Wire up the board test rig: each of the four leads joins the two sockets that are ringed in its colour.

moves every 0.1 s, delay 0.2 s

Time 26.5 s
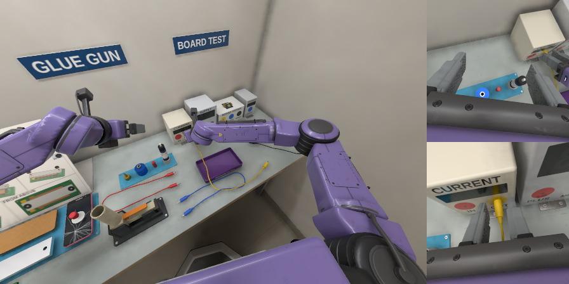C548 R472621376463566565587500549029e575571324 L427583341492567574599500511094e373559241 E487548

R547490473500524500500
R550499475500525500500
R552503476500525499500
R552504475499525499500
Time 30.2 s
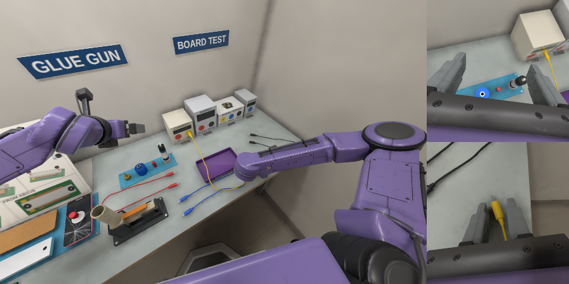C548 R560634341558566548564500423029e605563309 L427582341492567574599500511094e373558241 E487548

hold
hold
R500500500
hold
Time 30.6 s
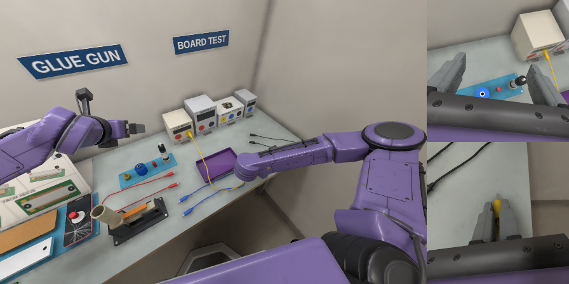C547 R560634341558566548564500423011e605563310 L427582341492567574599500511094e373558241 E487548

hold
R498489503500497500500
R495477508500494500500
R490465516500487500500
R485461523500481500500
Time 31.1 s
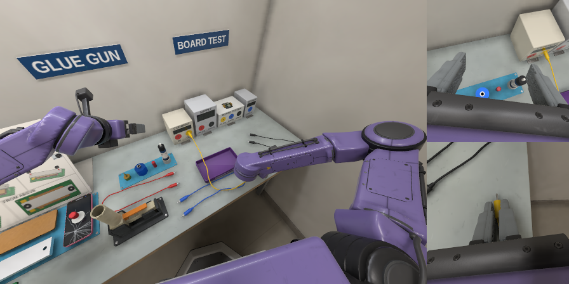C548 R560633342557566548565500424011e605562309 L427582341492567574599500511094e373558241 E487548

R481469530500477500500
R478480534500475500500
R477491536500475500500
R476496536501474500500
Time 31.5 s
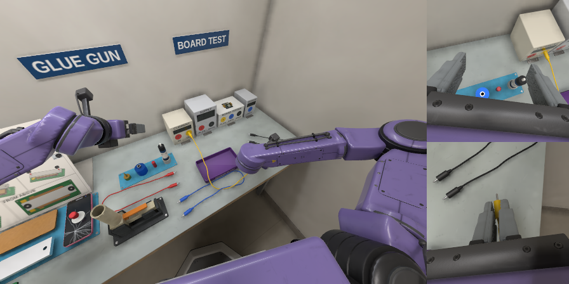C547 R555622349546567558579500438011e609559305 L427582341492567574599500511094e373558241 E487548

R476498535501474500500
R476499535501474501500
R475499535500474501500
R475499535500474501500e506511496
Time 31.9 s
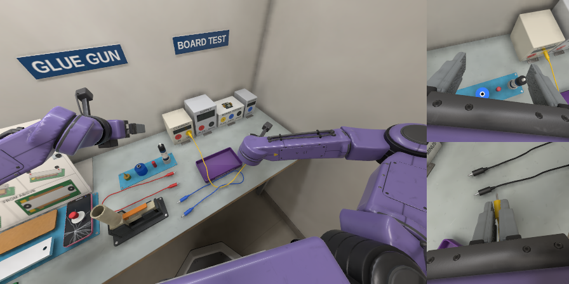C548 R548620360529566569593499462011e611561304 L427582341492567574599500511094e373558241 E487548

R475499535500474500500e506511497
R475499534500473500500
R476499534501473500500
R476499533501474501500
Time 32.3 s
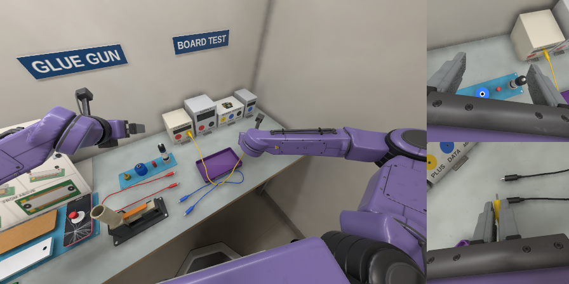C548 R539620371508567574599499490011e612564303 L427582341492567574599500511094e373558241 E487548

R476499533500474501500
R475499532500474501500
R475500532500474501500
R476500531500475501500
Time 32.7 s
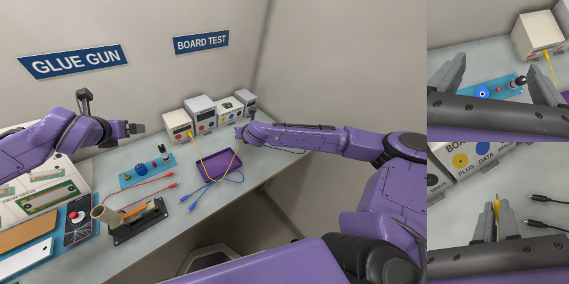C547 R531620382487567573598499518011e611566304 L427582341492567574599500511094e373558241 E487548

R478503530501478501500
R479506528501481501500
R481510525500485501500
R484511522500489500500
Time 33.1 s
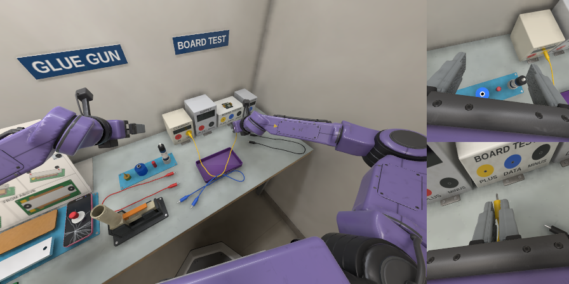C548 R524620392468567567590500544011e608566308 L427582341492567574599500511094e373558241 E487548

R490509515500493500500
R495506508
hold
hold
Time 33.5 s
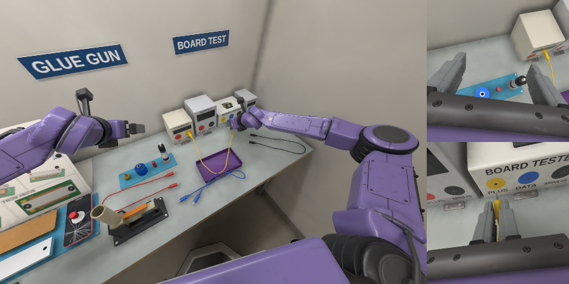C548 R519623398460567563584500554011e603567311 L427582341492567574599500511094e373558241 E487548

hold
hold
R498500504
R496499507500501500500
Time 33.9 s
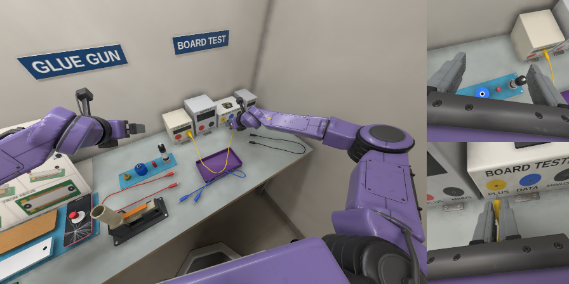C548 R519624398459567563584500555011e603567311 L427582341492567574599500511094e373558241 E487548

R495499509
R494500510
R493500511
R493500512
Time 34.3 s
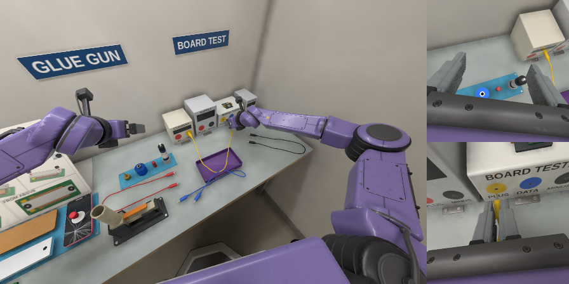C548 R518623401460567563584500554011e601567313 L427582341492567574599500511094e373558241 E487548

R493500512
R493500512
R493500512
R493500513
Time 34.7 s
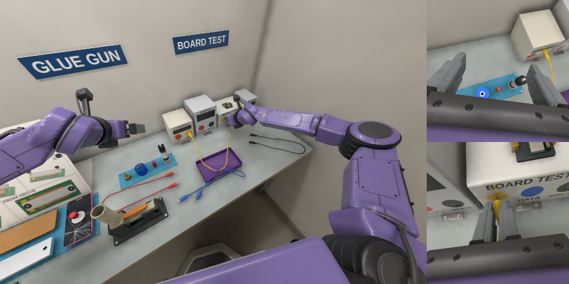C547 R516624404460567563584500554011e597567315 L427582341492567574599500511094e373558241 E487548

R494500511
hold
R496499507 L498502502
R498499503
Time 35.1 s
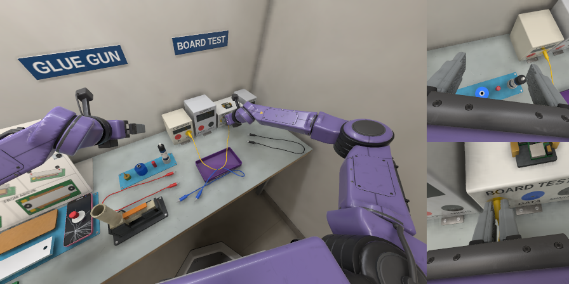C547 R514624406461568562585500553011e595567317 L427582341492566574599500511094e372559242 E487548

R499499500
R500499497
R501499497 L500500501
hold
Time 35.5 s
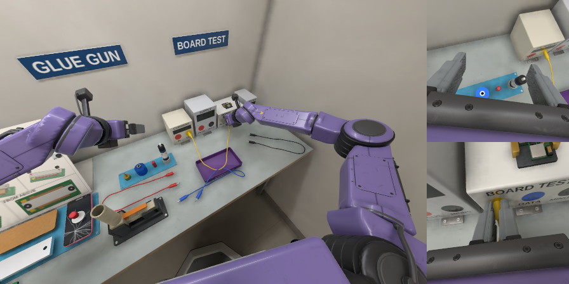C547 R515624405461568562585500553011e596566316 L427582340492567574599500511094e373559241 E487548

hold
hold
R500499498500500500519 L501500500
R500499499
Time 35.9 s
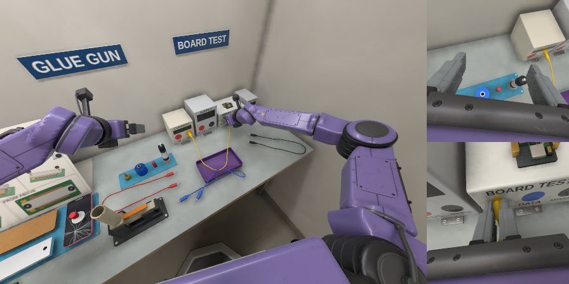C548 R515624405460567563584500554011e597567315 L427582340492567574599500511094e373558241 E487548

hold
R500499500 L499500499
hold
hold
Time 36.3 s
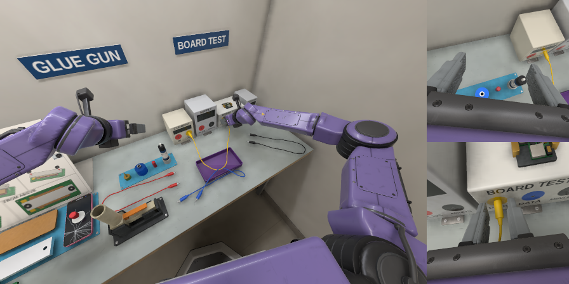C547 R515623405460567563585500553030e597567315 L428582341492567574599500511094e373558241 E487548

hold
R500500500
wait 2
R502492495500497500500
R507483488501494501500
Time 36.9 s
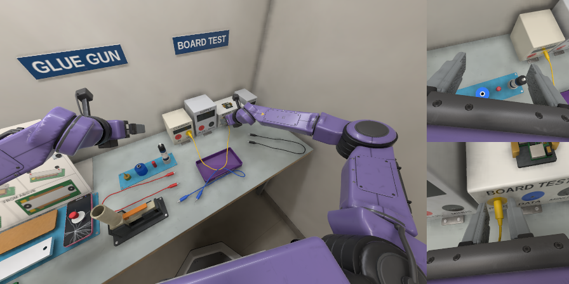C548 R515623405460567563585500553030e597567315 L427583340492567574599500511094e373558241 E487548

R518475480501490501500
R531472474501486501500
R545481473501484501500
R554492475501483501500
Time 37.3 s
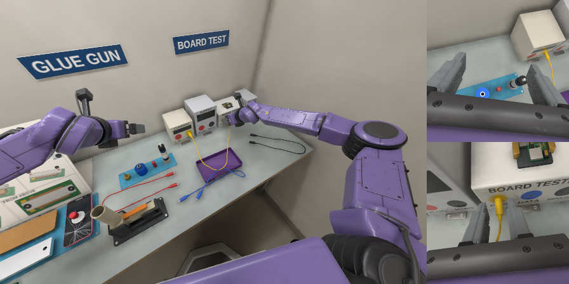C548 R518618401456566561581500559030e605565310 L427583340492567574599500511094e373559241 E487548

R560503477501483501500
R563508479501483502500
R564510479501483502500
R564511480501483502500
